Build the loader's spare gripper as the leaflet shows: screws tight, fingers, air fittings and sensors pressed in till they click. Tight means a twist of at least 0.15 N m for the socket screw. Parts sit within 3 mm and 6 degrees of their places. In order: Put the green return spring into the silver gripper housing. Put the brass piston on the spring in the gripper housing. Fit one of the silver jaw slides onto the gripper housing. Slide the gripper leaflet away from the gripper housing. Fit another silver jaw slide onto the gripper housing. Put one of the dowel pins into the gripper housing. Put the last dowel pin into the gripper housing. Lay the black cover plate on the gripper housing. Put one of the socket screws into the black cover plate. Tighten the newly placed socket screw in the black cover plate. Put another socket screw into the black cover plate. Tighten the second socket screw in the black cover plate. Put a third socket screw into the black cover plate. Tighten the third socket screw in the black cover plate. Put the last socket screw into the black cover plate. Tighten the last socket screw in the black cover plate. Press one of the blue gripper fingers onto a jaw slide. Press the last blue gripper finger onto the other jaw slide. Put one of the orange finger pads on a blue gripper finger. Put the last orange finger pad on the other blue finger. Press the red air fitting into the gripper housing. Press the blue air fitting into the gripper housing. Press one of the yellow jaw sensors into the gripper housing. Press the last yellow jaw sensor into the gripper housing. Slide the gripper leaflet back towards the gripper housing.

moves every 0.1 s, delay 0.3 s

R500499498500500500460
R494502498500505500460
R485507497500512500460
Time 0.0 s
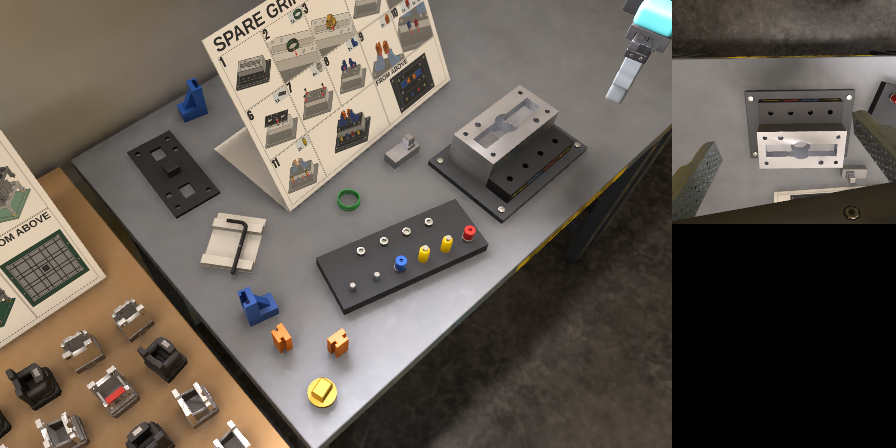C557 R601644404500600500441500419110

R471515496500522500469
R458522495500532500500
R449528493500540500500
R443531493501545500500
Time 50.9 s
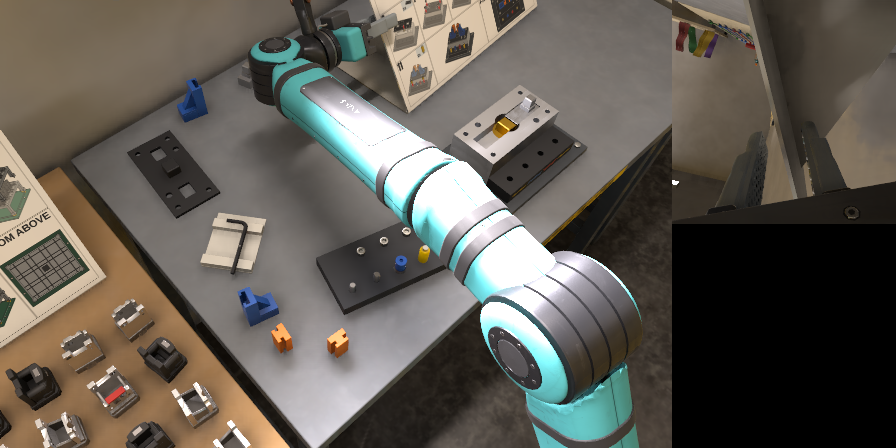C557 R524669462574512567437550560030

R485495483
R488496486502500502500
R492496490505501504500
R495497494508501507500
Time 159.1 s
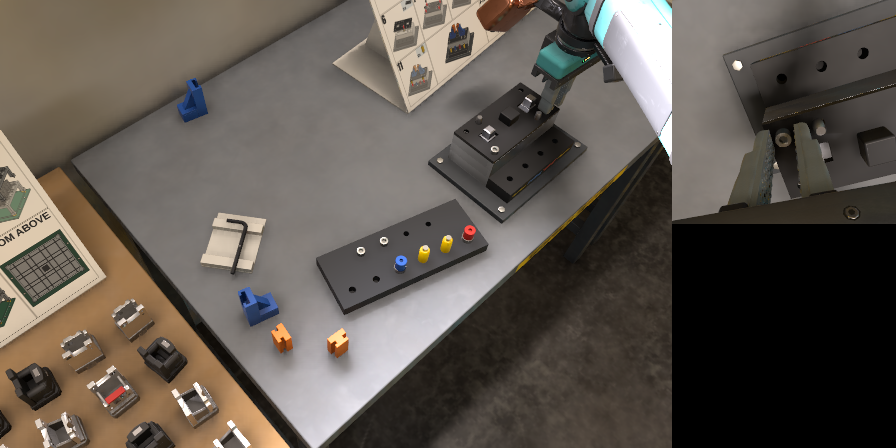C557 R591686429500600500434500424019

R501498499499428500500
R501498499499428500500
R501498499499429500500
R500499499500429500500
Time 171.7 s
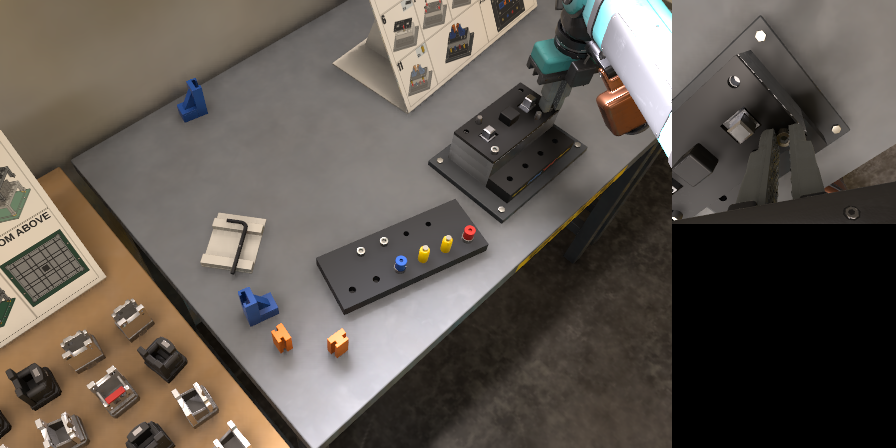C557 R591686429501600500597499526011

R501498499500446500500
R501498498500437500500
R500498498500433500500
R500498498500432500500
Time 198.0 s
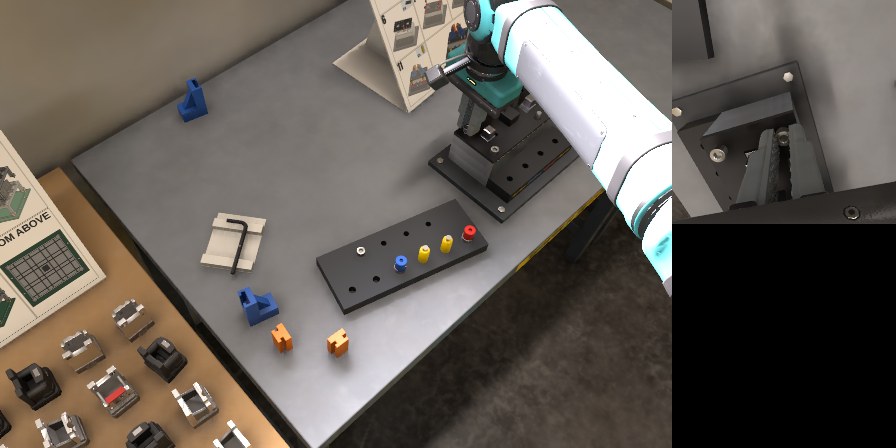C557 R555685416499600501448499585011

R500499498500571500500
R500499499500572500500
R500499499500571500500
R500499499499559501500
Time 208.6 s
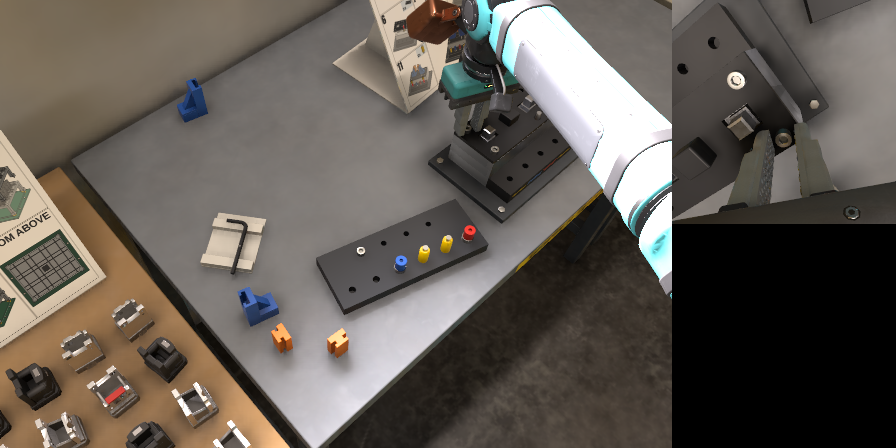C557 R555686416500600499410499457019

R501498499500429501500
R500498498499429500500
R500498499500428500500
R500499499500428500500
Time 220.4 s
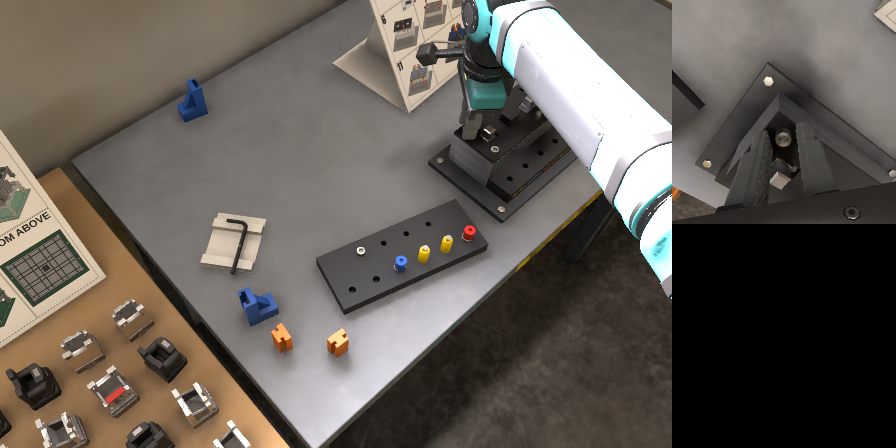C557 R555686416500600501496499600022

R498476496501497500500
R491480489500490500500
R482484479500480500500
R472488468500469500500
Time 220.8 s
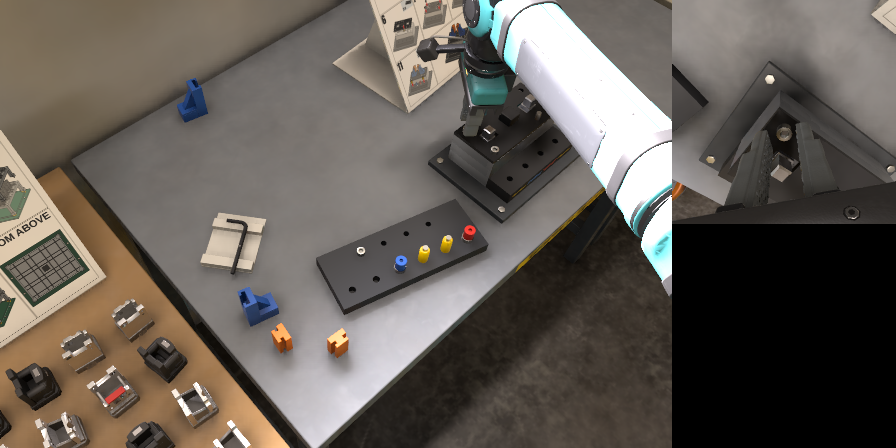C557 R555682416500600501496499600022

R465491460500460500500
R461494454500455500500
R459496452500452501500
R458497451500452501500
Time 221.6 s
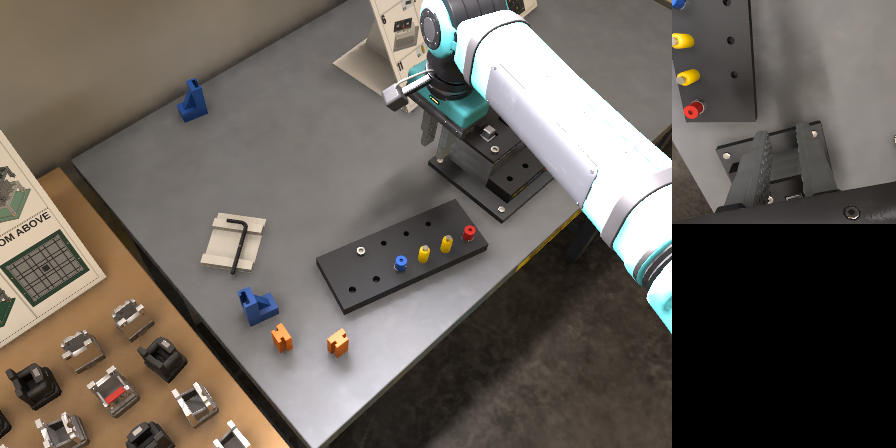C557 R536676394500600500427499568022

R459512452500453501500
R463520457500457501500
R470527465500465501500
R479530476499476501500
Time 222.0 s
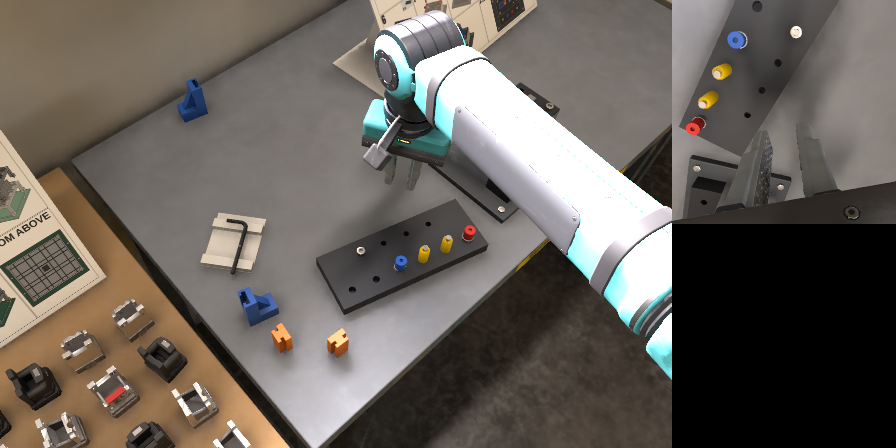C557 R522678379500600500402500520022

R488527486499487501500
R495520493
R499510497
hold
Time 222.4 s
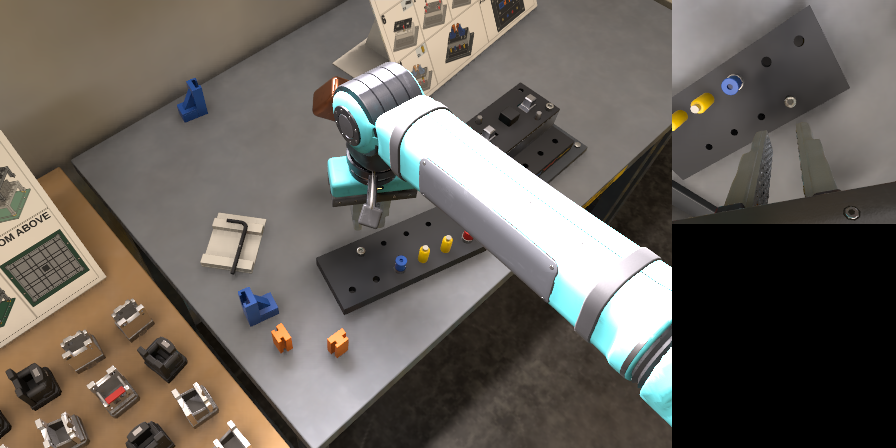C557 R512687368500600500402500481022

hold
hold
R500506500500500500504
R500514500501500499500
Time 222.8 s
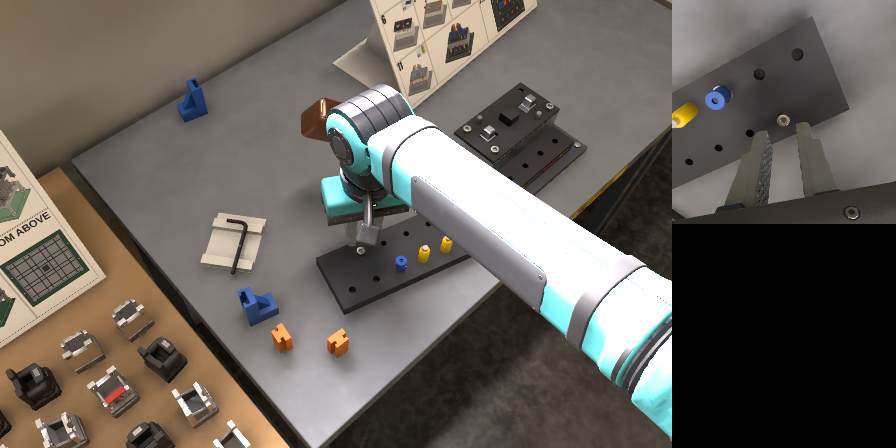C557 R511691367499600499402499479022

R501522500
R501524499
R501522499
R500517499
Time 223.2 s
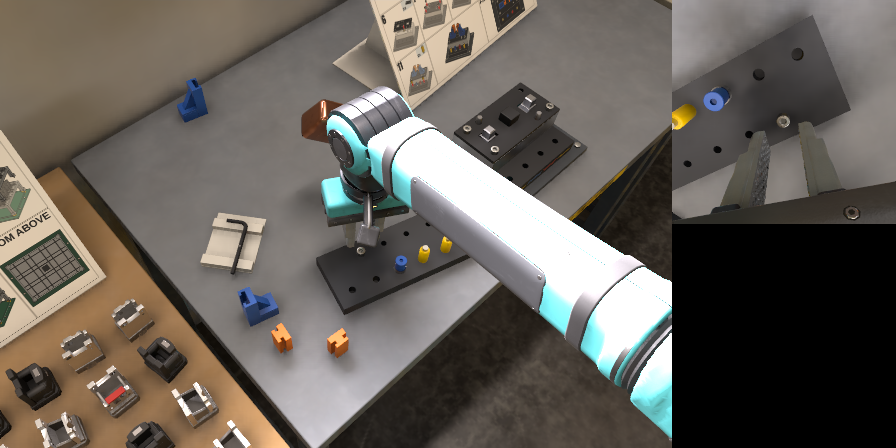C557 R511693368499600500402499479026

R500510499
hold
hold
hold
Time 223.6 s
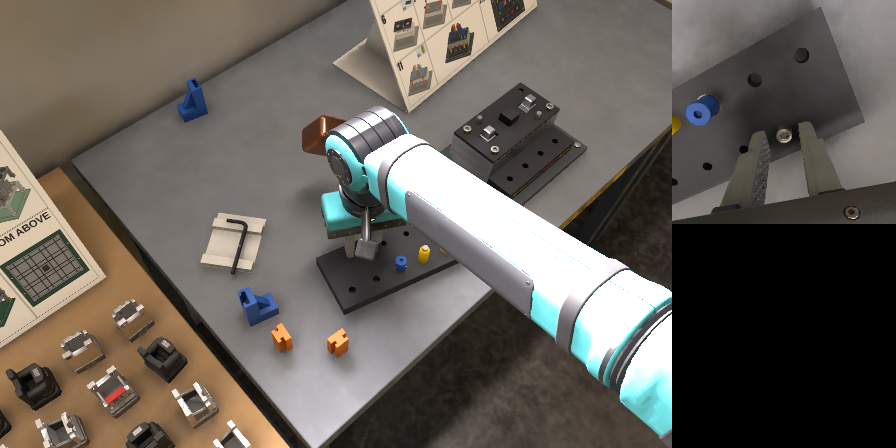C557 R512700368500600500402500479026

R500499499500500499474
hold
hold
hold
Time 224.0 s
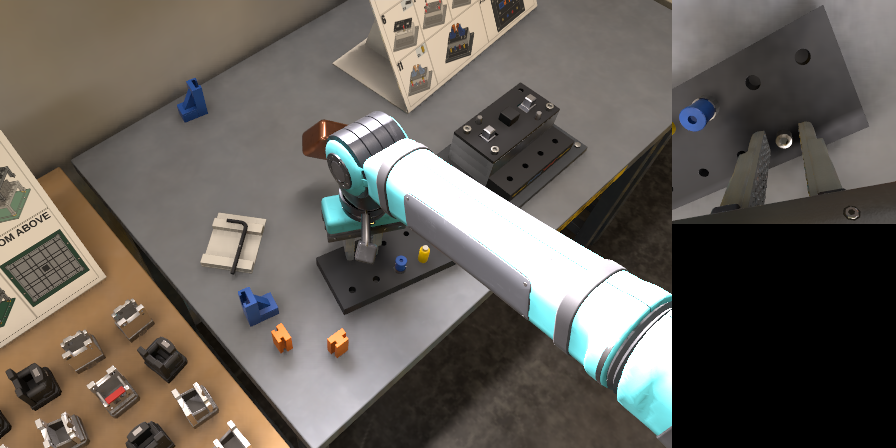C557 R512701368500600500402500479026

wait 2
R501497499
R501488499
R501477499
R501462500501499501500
R503454501501497500500
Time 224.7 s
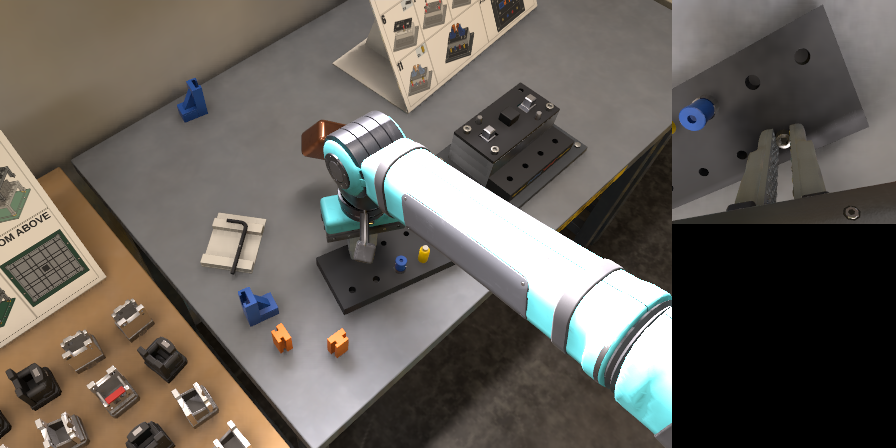C557 R512701368501600500402501479012

R509451508500489500500
R517455516500480500500
R528463528500468500500
R536470535500460500500
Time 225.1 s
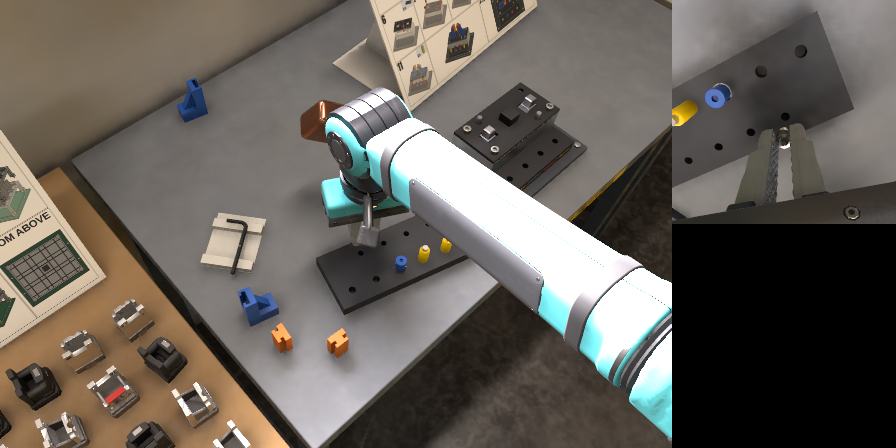C557 R512690368500600501403500477012

R540477540500455500500
R541483541500453500500
R542488541500452500500
R542491541500451500500
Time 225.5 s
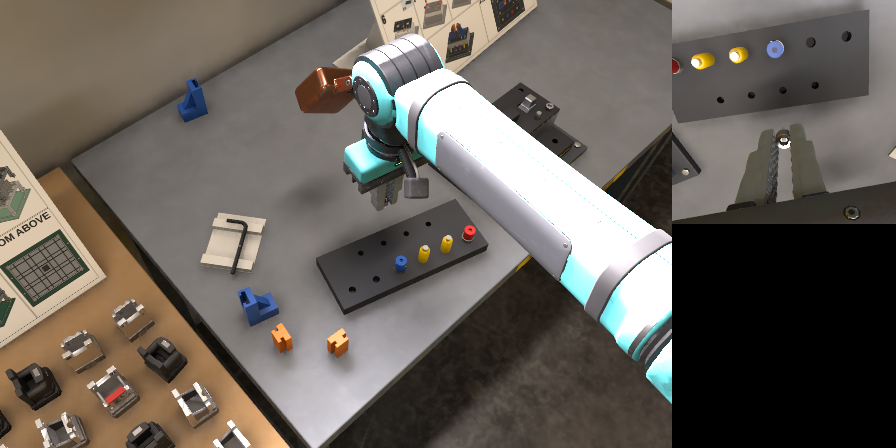C557 R521678377500600500417500444012

R542494542500451499500
R542496542500451499500
R542497542501452499500
R542499541501452500500
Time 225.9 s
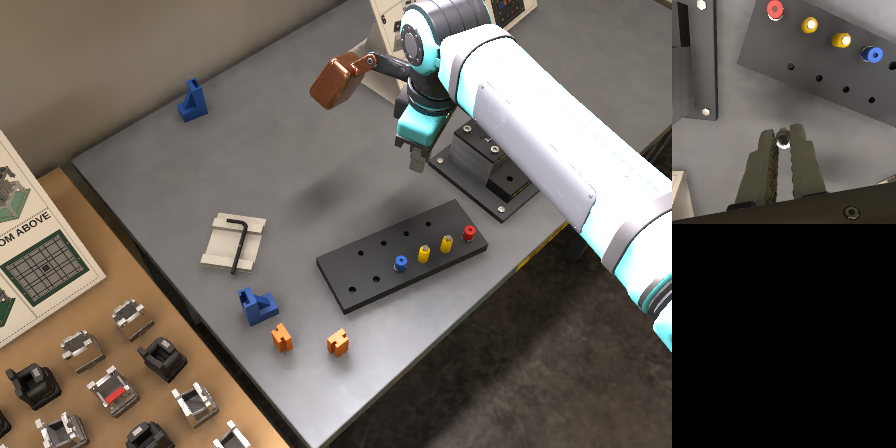C557 R536674393499600500465500406012

R542498541501452500500
R542500541500452500500
R542500541500451499500
R542501541500451499500
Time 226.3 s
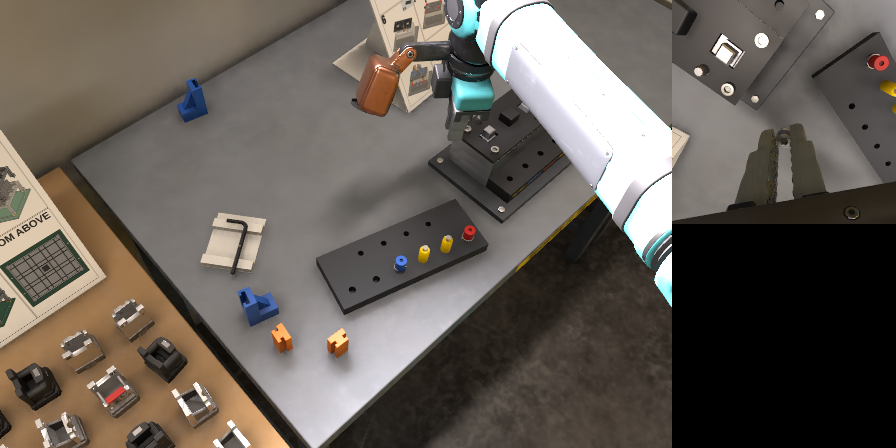C557 R549674407499600500519501402012

R542501541500451499500
R542503541500452499500
R542505541501453499500
R540508540501454499500
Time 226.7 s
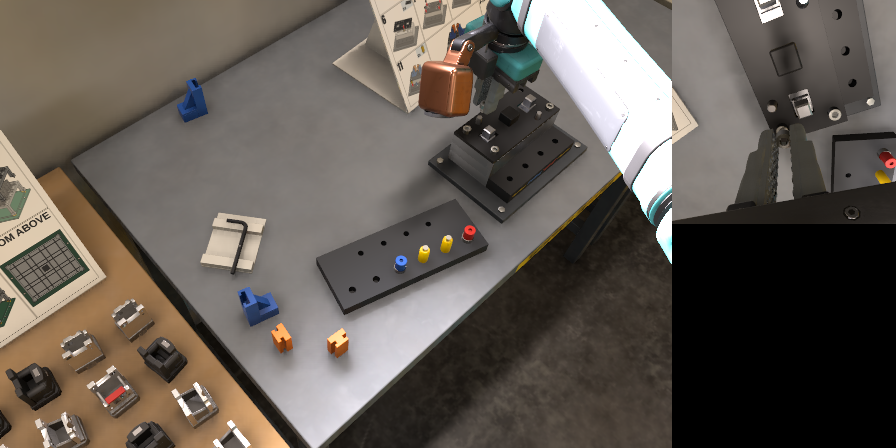C557 R563674421499600500568501427012

R535510535501459500500
R529513528500466499500
R519515518500478499500
R511515509500488499500
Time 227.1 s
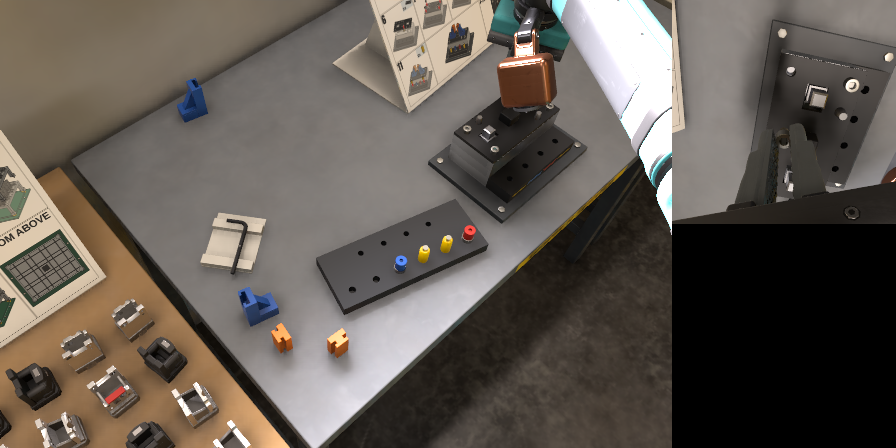C557 R575676433499600500594501466012

R504510502
hold
hold
hold
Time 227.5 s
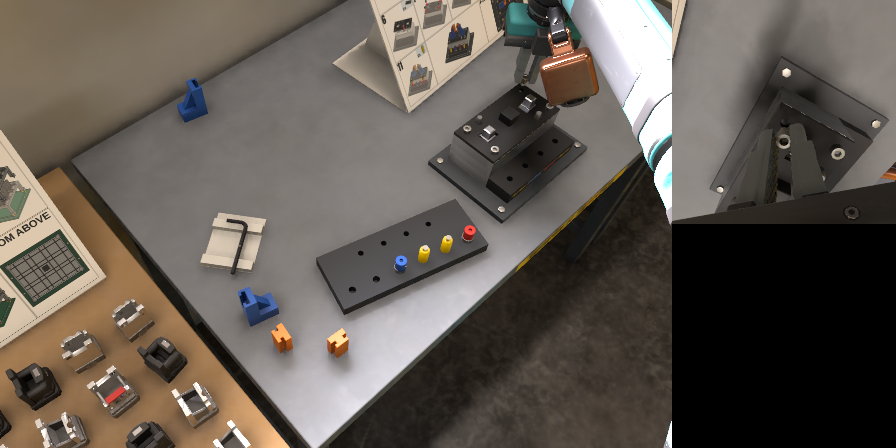C557 R581682440500600499600500491012

hold
R500499499
R500501499
R500502499
R500504498
R500504498
R500504498
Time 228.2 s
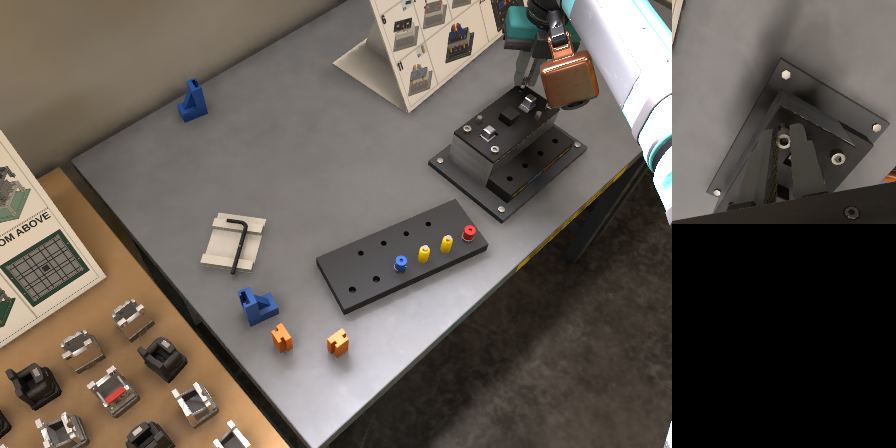C557 R581683440500600499600500491012

R500504499
R500504499
R501503499
hold
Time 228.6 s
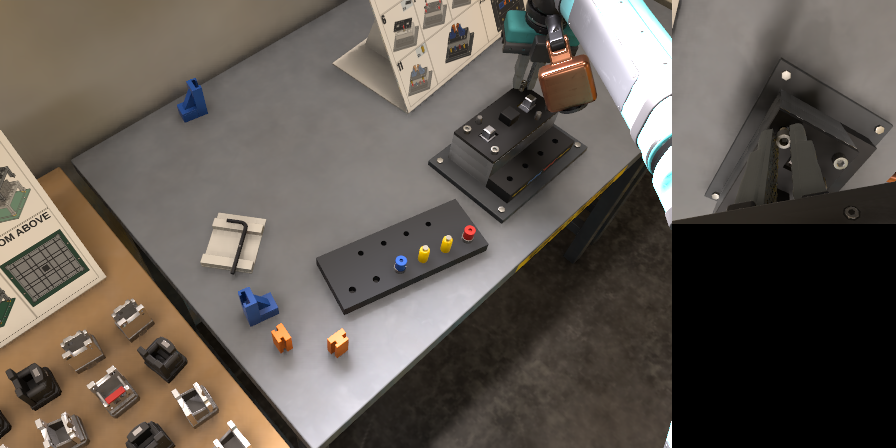C557 R581685439500600499600500491012

R500498499
hold
hold
hold
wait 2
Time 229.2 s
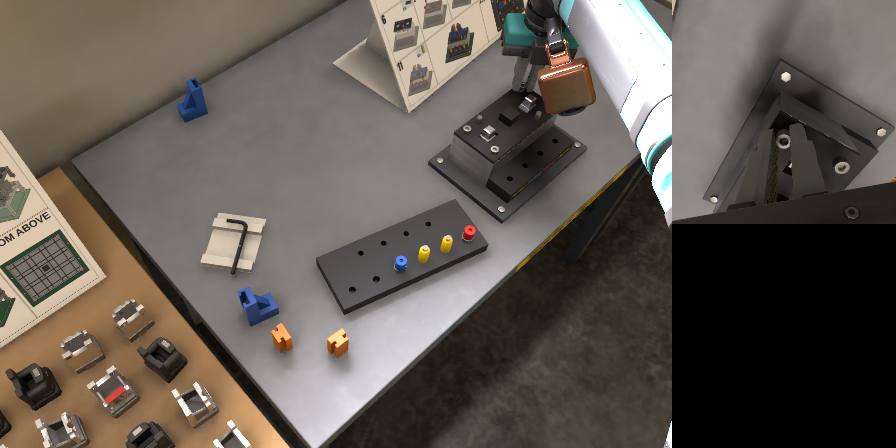C557 R581686440500600499600500491012

R500498499501509500500
R500498499501521500500
R500498499501540500500
R500498499500555500500
R500498499500566501500
R500498499500570501500
R500498499501571500500
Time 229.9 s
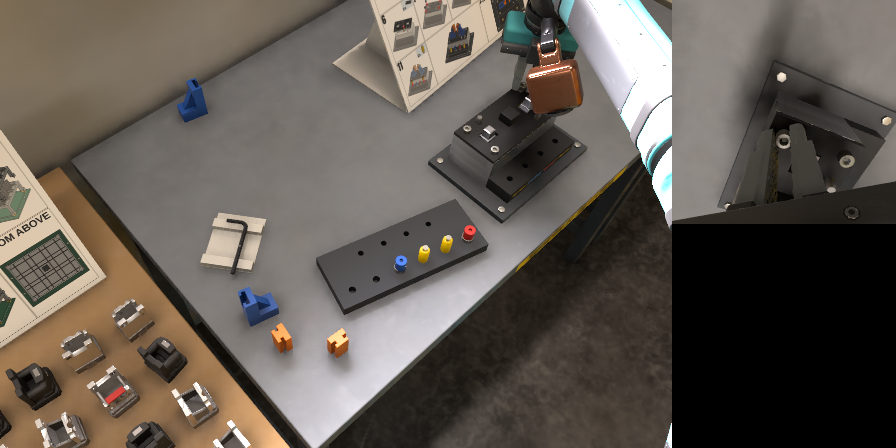C557 R581686440500600500596500472012

R500498499501571500500
R500498499501571500500
R500498499501572500500
R500498499501572500500
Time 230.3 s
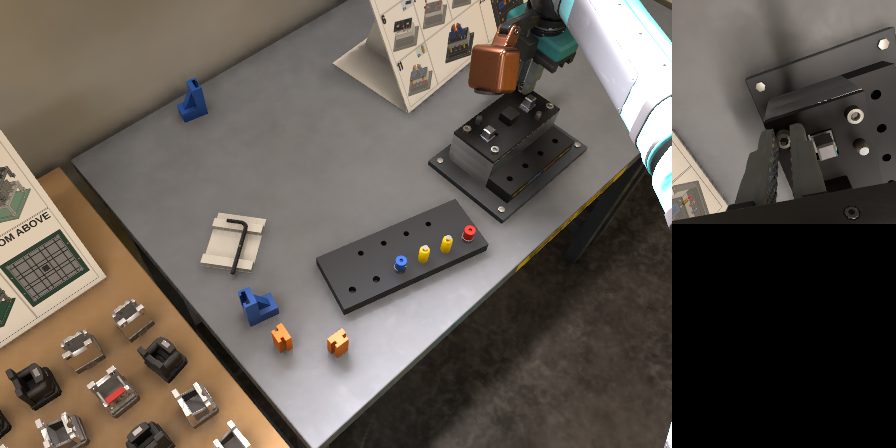C557 R581686440500600500541500409012

R500498499501572500500
R500498499501571500500
R500498499501571500500
R500498499501571500500
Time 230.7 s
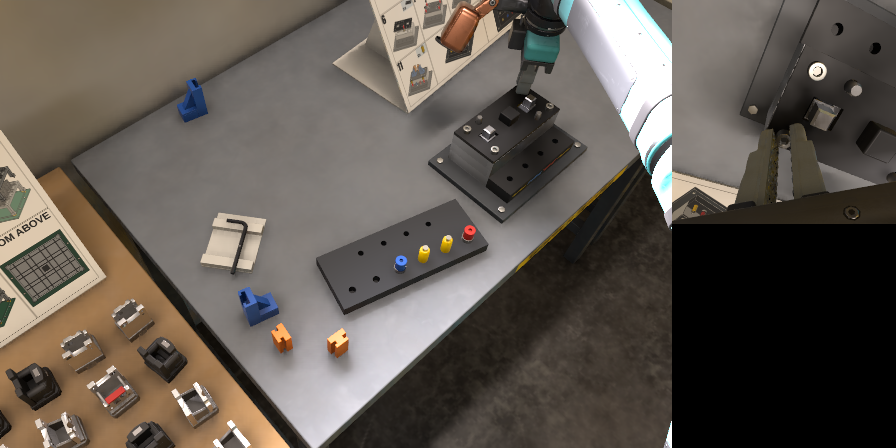C557 R581686440500600500471500404012

R500498499501571499500
R500498499501571499500
R500498499501571499500
R500498499501571499500
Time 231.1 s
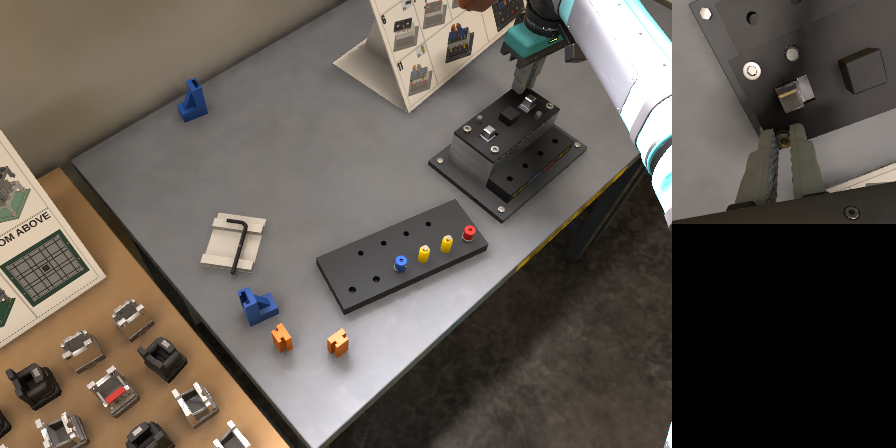C557 R581686440500600499410500456012

R500498499500572499500
R500498499500572499500
R500498499500572500500
R500498499500571500500
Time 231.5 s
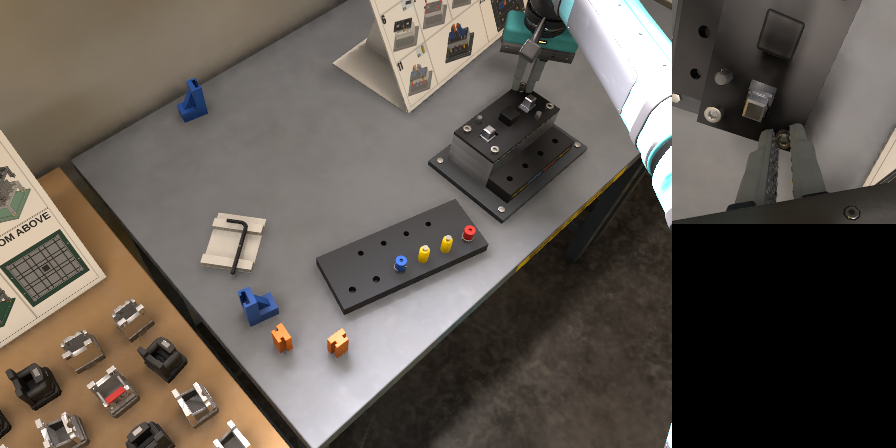C557 R581686440500600500406500535012

R500499499500571500500
R500499499500571499500
R500499499500571500500
R500499499500571500500
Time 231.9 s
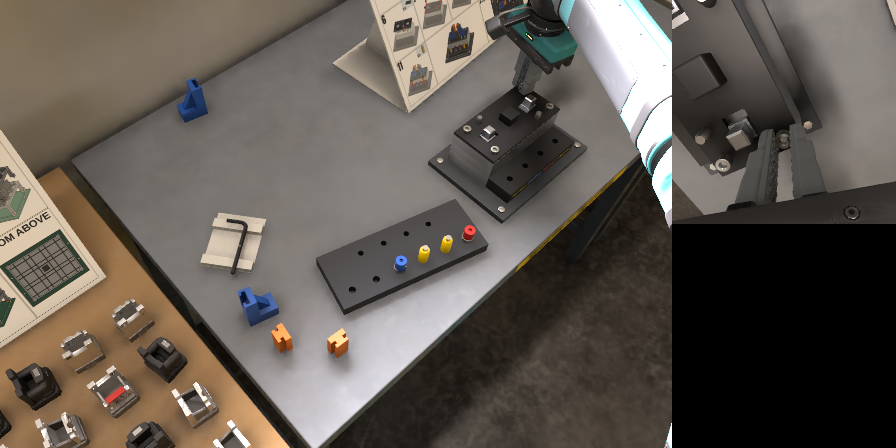C557 R581686440500600500471500596012

R500499499500571500500
R500499499499571500500
R500499499499568500500
R500499499500549500500
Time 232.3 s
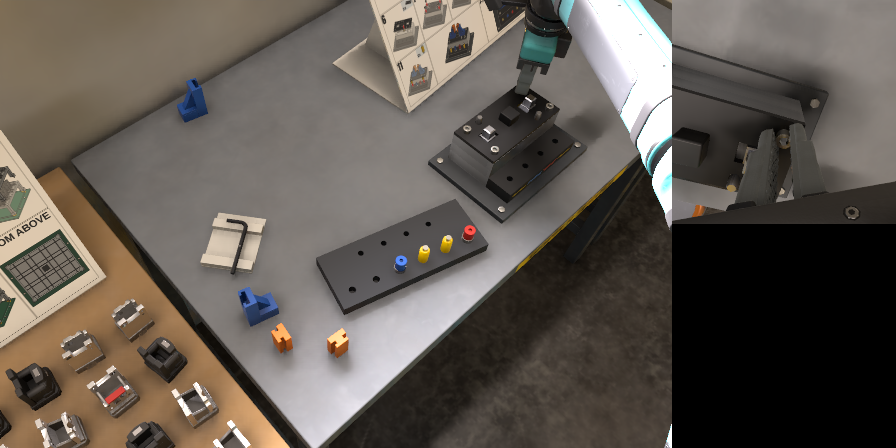C557 R581686440500600500541500591012

R500498499500527500500
hold
hold
hold
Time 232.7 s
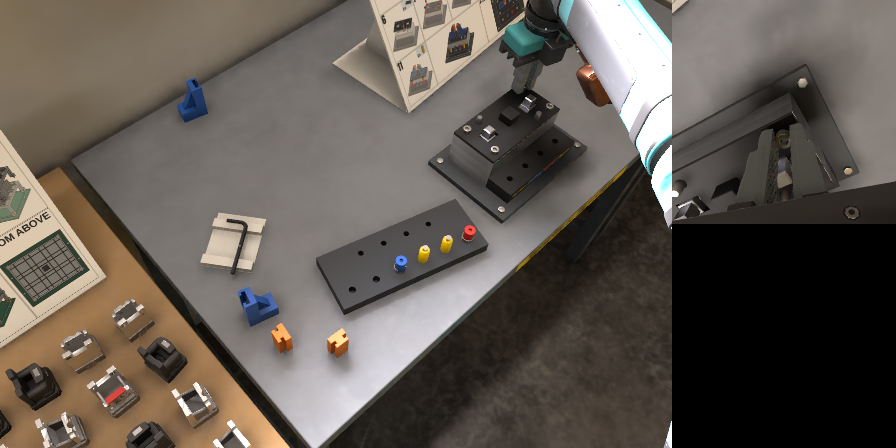C557 R581686440500600500593500538012

hold
R500498499500490501510
R500498499500478501507
R500498499500459501500
R500498498501444500500
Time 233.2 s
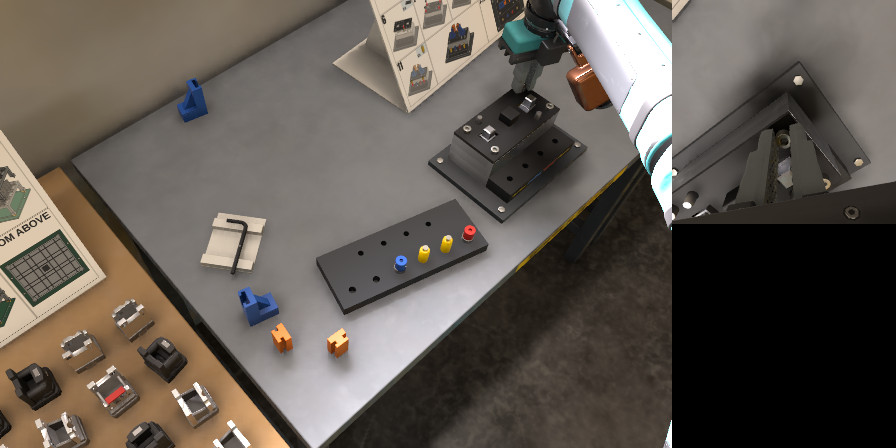C557 R581686440500600499595500530012

R500498498501434500500
R500498498501430500500
R500498498500429500500
R500499499500428500500
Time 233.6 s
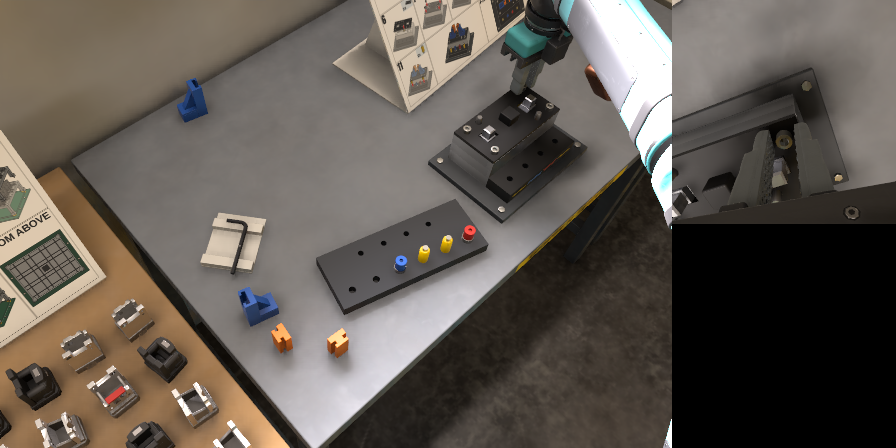C557 R581686440500600499578501563019

R500498499500428500500
R501498499501428500500
R501498499501429500500
R501498498501429500500
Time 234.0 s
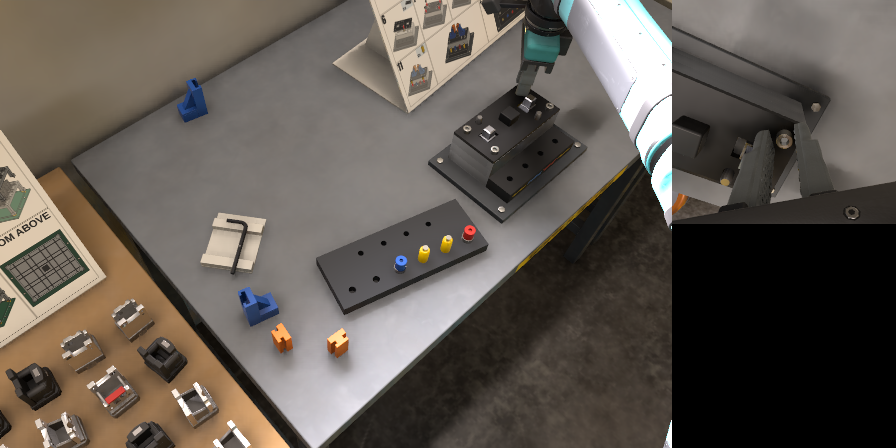C557 R581686439500600499509501600019

R500498498501429500500
R500498498500429500500
R500498499500429501500
R500498499500428501500
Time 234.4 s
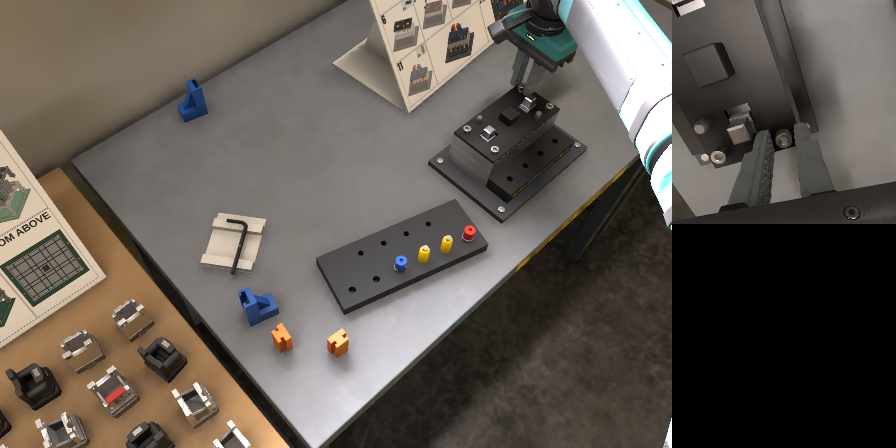C557 R581686440501600499433501575019

R500498499500428501500
R500498499501428500500
R500498499500429500500
R500498499500429500500
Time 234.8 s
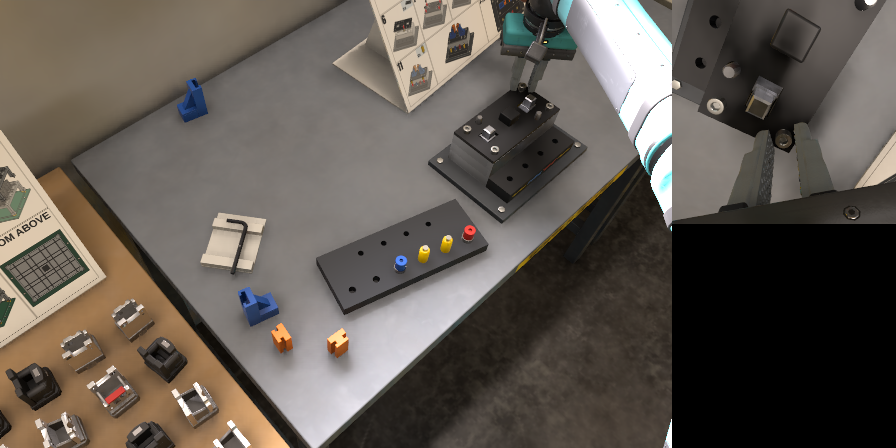C557 R581686440501600500400501492019

R501498498500429500500
R501498498500428501500
R501498498500428501500
R500498499499428500500
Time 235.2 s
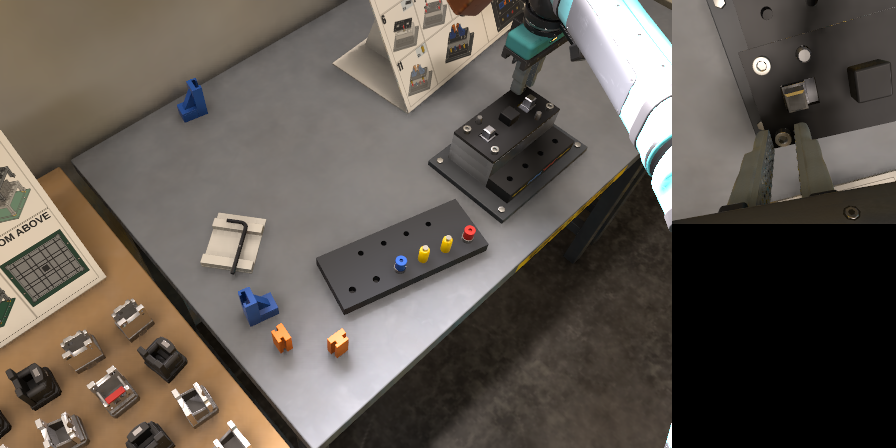C557 R581686440501600501437501422019

R500498499499429500500
R500498499499429500500
R500498499500429500500
R500498499500429500500
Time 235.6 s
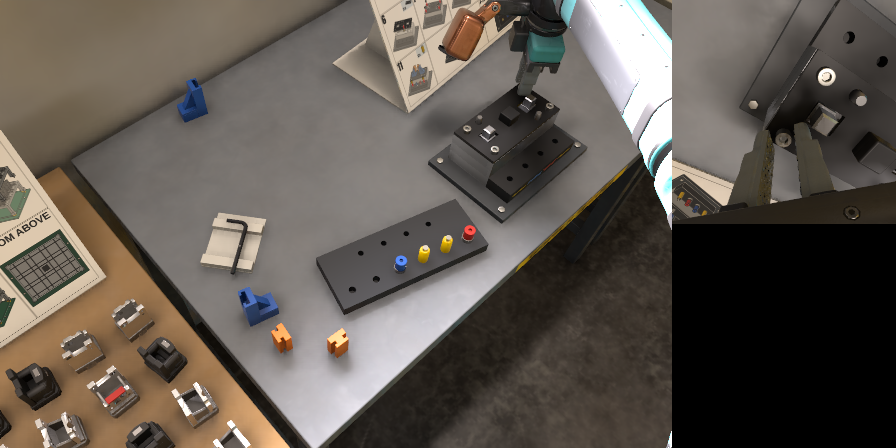C557 R581685439500600501515501401019

R500498499500429500500
R500498498500432499500
R500498499500451499500
R500498498500473499500
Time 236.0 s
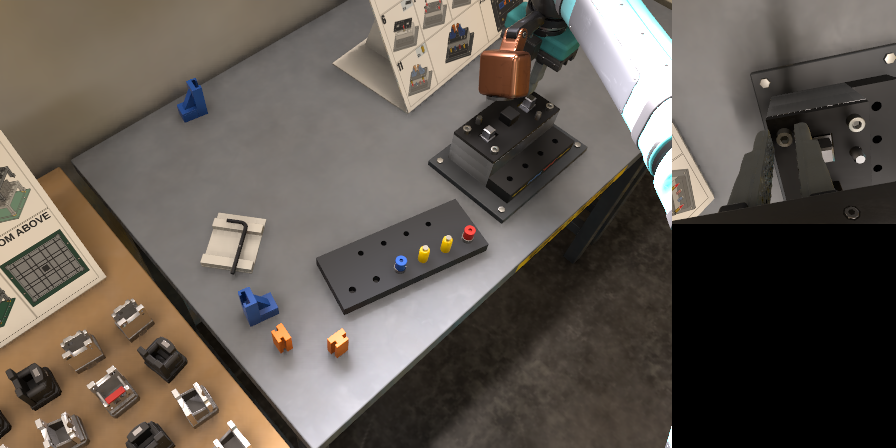C557 R581685440499600500582501443019

R500498499500491500500
hold
hold
hold
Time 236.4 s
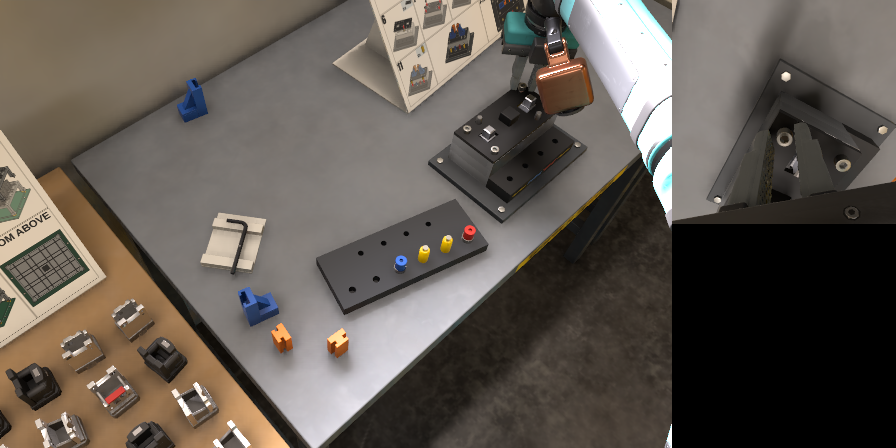C557 R581685439500600500600500492019

R500498498500510500481
R500498498500522500500
R500498498500541500500
R500498498500556500500
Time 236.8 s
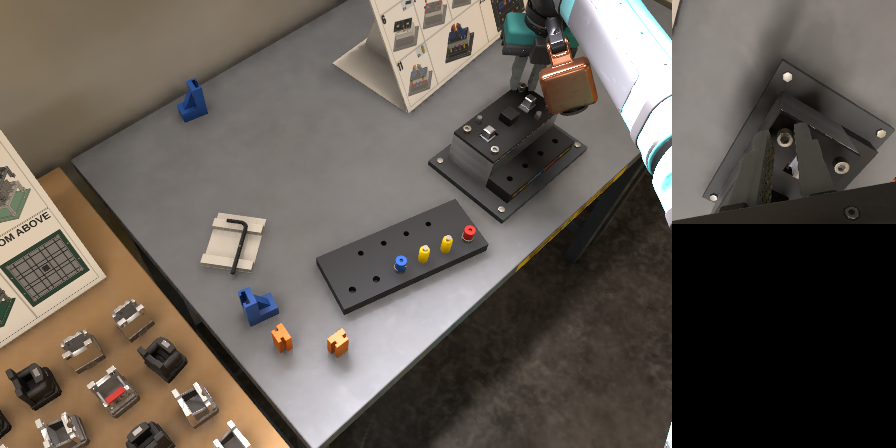C557 R581685440500600500600500491013

R500498498500566500500
R500498498500570500500
R500498499500571500500
R500498499500572500500
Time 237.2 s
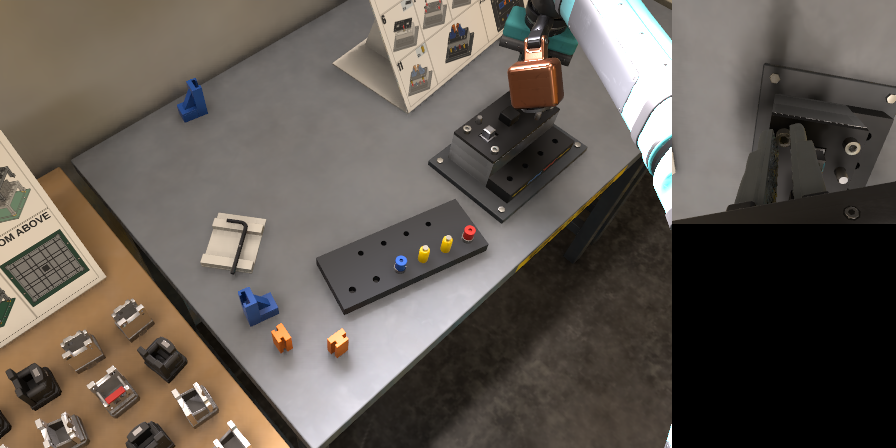C557 R581685440500600500586500449012

R500498499501572500500
R500498499501572500500
R500498499501571500500
R500498499501571500500
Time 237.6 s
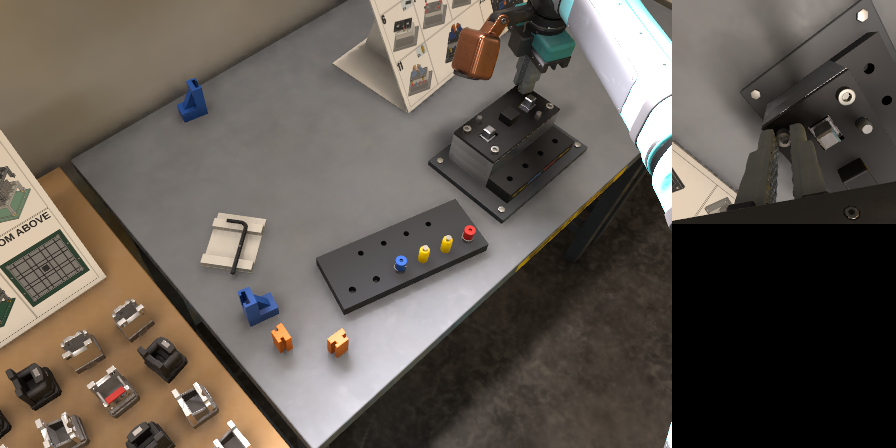C557 R581685440500600499522499402012

R500499499501571500500
R500499499501572500500
R500499499501572500500
R500499499501572499500
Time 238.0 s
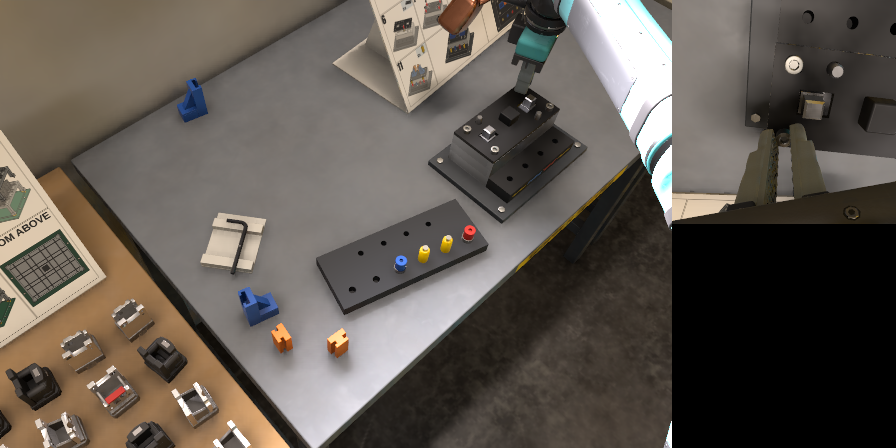C557 R581685439500600499444500417012

R500499499501572499500
R500499499501571499500
R500499499501571499500
R500499499500571499500
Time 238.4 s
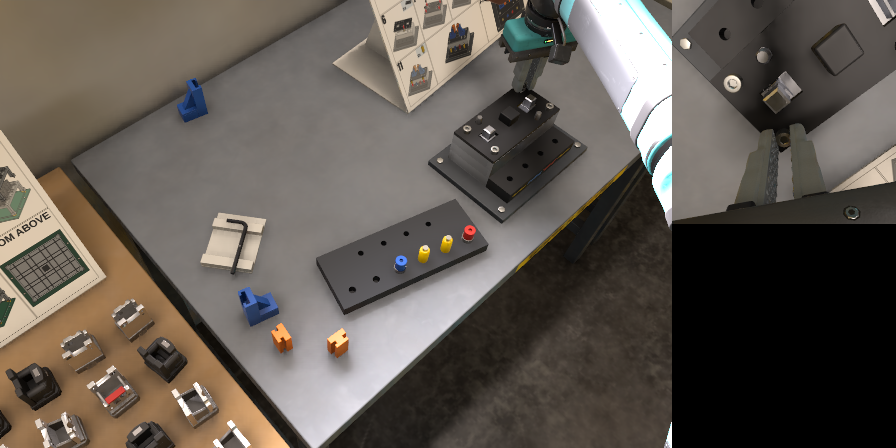C557 R581685439500600499401500485012

R500499499500572499500
R500499499500572499500
R500499499500572499500
R500499499500571499500
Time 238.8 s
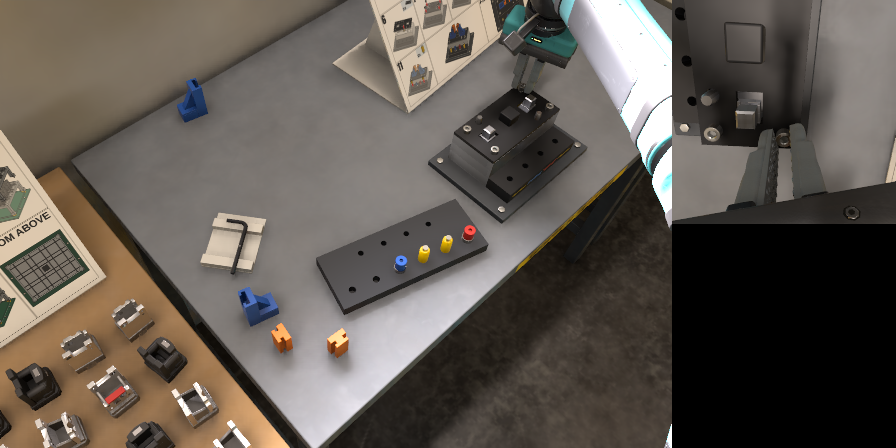C557 R581685439500600500421500562012

R500499499500571500500
R500499499500571500500
R500499499500572500500
R500499499500572500500
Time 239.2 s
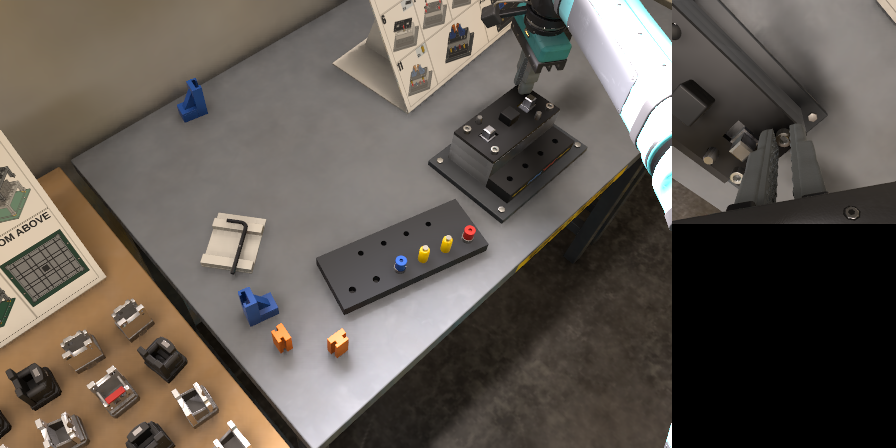C557 R581686440500600500501500600012

R500499498500572500500
R500499498500568500500
R500499498500549501500
hold
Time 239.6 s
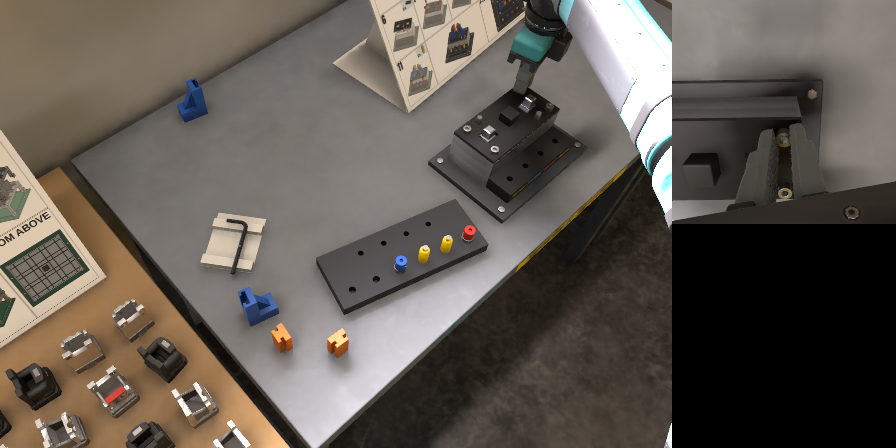C557 R581686440500600500574500567012

hold
hold
hold
R500498498499490500510
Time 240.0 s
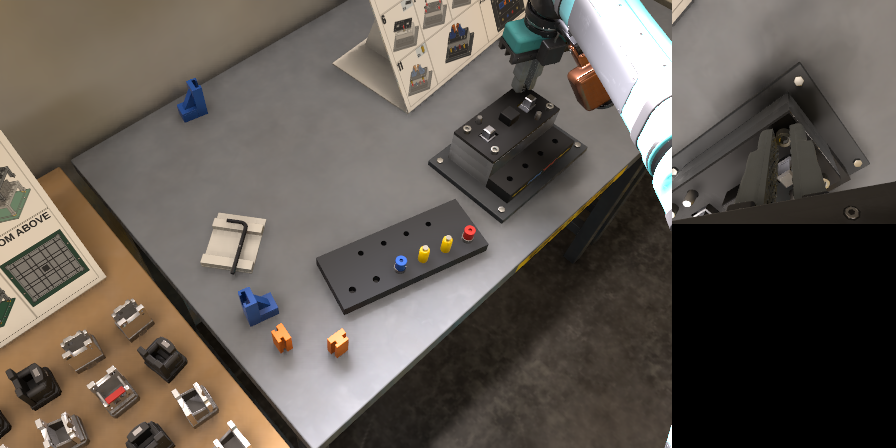C557 R581686440500600500595500530012

R500498498499478500507
R500498498499459500500
R500498499500444500500
R500498499500434500500
R500498499501430500500
